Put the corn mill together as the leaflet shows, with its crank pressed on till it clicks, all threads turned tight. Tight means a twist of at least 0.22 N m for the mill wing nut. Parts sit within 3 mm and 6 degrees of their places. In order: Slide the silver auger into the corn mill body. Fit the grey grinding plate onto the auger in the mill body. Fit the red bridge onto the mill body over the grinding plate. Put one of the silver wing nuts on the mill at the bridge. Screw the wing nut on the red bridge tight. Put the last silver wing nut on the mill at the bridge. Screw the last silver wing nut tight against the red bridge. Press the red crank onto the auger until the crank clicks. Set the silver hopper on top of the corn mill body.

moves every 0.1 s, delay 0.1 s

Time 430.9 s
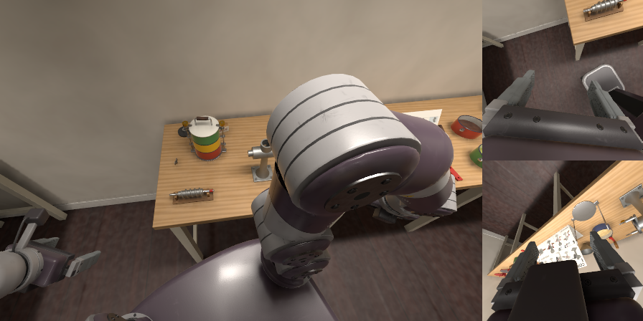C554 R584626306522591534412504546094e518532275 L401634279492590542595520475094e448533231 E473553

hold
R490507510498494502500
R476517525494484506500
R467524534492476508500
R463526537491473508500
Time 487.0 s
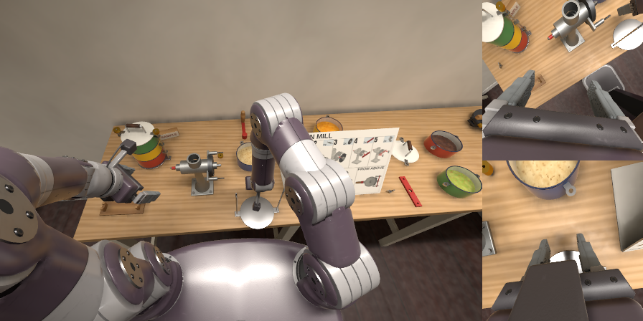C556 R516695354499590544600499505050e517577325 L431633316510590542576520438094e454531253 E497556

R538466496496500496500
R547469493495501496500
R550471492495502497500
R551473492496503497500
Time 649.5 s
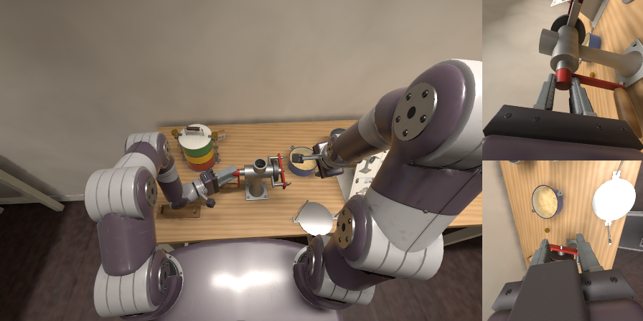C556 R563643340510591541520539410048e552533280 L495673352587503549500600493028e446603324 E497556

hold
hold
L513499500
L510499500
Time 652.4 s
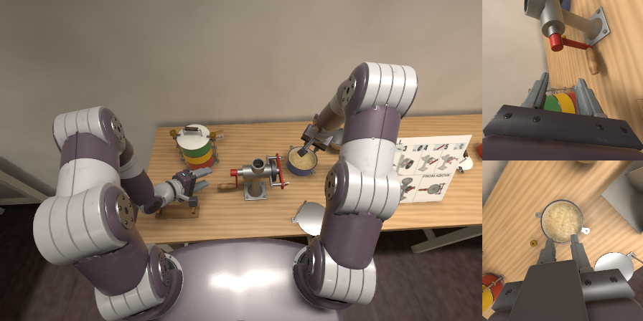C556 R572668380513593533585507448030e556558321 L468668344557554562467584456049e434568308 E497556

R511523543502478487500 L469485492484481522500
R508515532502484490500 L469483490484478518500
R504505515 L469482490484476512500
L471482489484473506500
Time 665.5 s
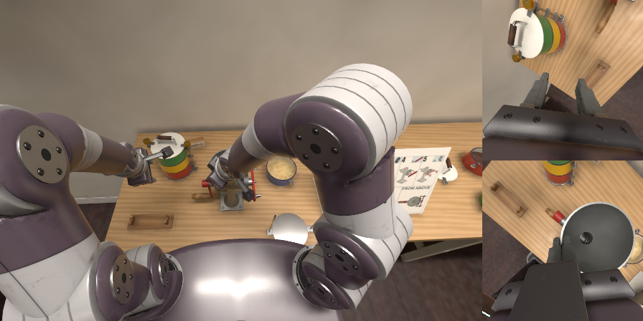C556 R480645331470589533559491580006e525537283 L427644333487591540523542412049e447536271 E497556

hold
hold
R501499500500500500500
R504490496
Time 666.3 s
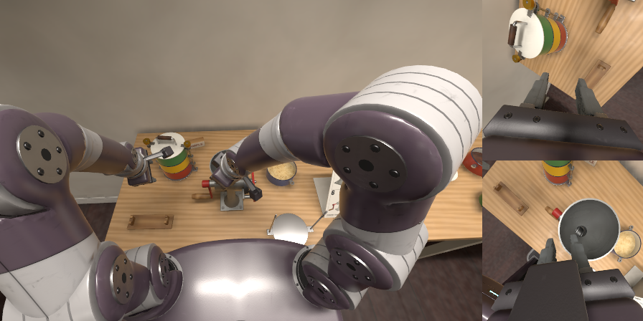C556 R486636328469589534560490580029e532533276 L427644333487591540523542412049e447536270 E497556

R540482503
R545488508500500500507
R548491510
R549492510500500499507
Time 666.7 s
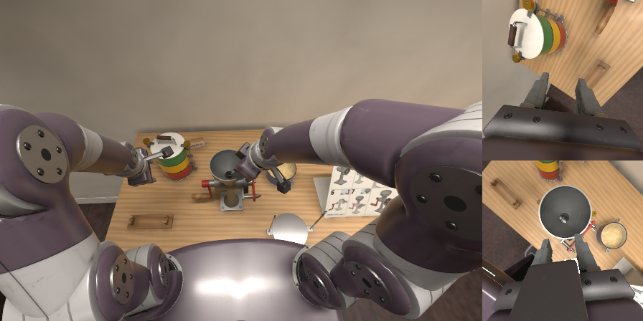C556 R502628329468589534559491580043e543531265 L427644333487591540523542412049e447536270 E497556

R550493509
R539494507
R520497504
hold
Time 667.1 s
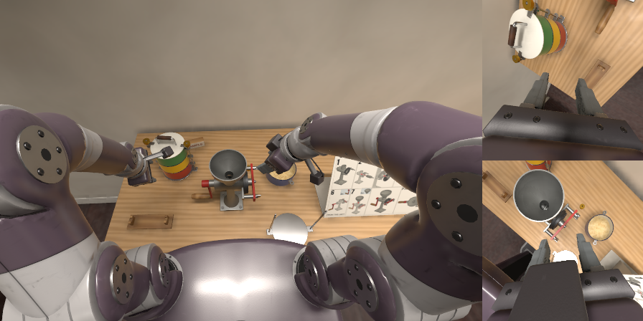C556 R520625333469589534559491580050e545531260 L427644333487591540523542412049e446536270 E497556

hold
hold
hold
R501500499
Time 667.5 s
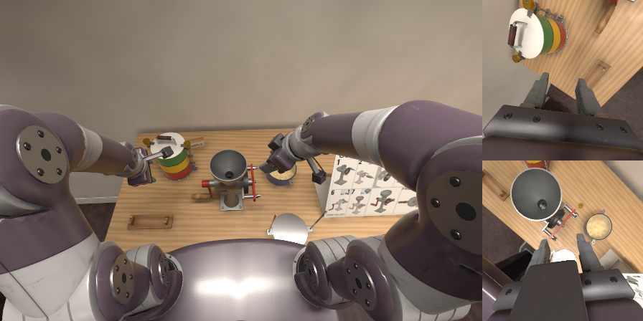C556 R520626333469589534559490580050e545531260 L427644333487591540523542412049e447536270 E497556

R500500499
hold
R500500499
hold
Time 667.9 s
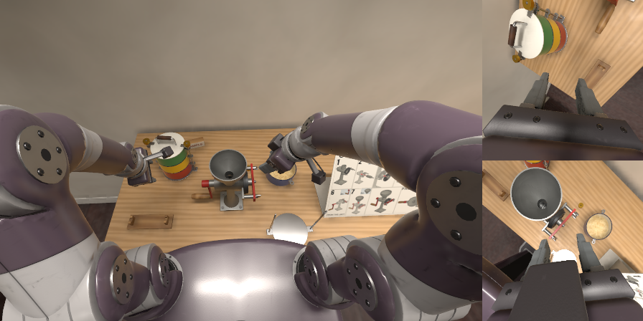C556 R520626333469589534559490580050e545531260 L427644333487591540523542412049e447536270 E497556

hold
hold
hold
hold
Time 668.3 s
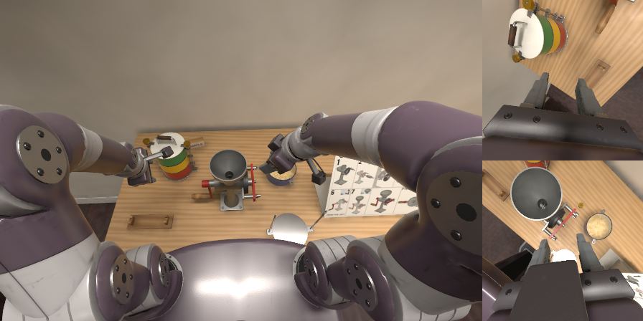C556 R520626332469589534559490580050e545531260 L427644333487591540523542412049e447536270 E497556

done
